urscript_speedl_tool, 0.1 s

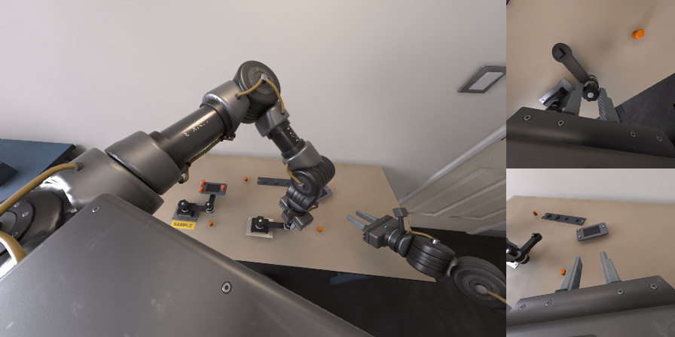R 370 588 245, -34 57 75, 91 -1 42, 34. L 136 613 233, -1 100 -1, 53 0 -85, 28. Head 25 52. Camera 699, 0 78 62, 100 0 0

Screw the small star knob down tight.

speedl(in_tool([0.000, 0.000, 0.000, 0.00, 0.00, 0.00]), a=5) # right
rq_move(177) # right
speedl(in_tool([-0.001, -0.004, 0.002, -0.03, 0.02, 2.00]), a=5) # left
rq_move(205) # left
set_head([0.00, 0.00])
